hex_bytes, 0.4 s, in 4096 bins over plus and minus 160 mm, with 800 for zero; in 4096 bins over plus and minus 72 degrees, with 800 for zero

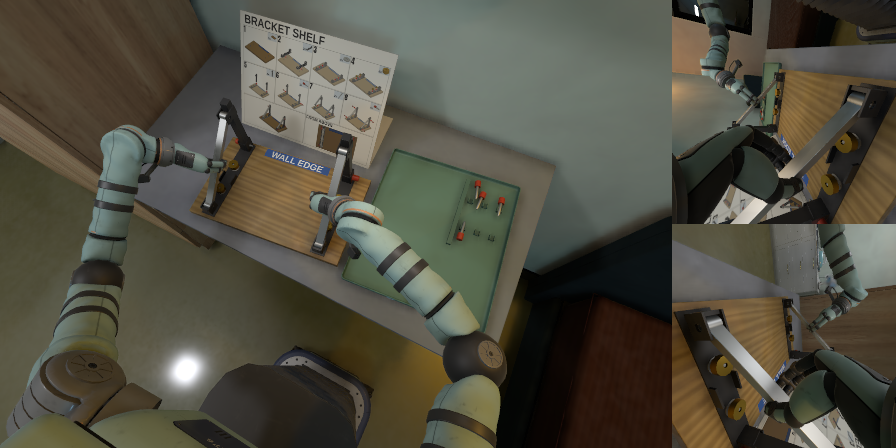R -52 723 355, 17 80 57, -95 -3 31, 16, tips 13 25 104, 18 53 105, 4 53 105. L -345 722 470, 24 80 55, -92 1 39, 16, tips 13 -25 104, 18 -53 105, 4 -54 105. Base. Camera 833, -5 92 38, 100 5 0

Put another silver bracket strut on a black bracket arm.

7FE8007F9800800800B5C7F57C080380284980280083C804800800800800800800B5980084D8048027B98038007C6804800800800
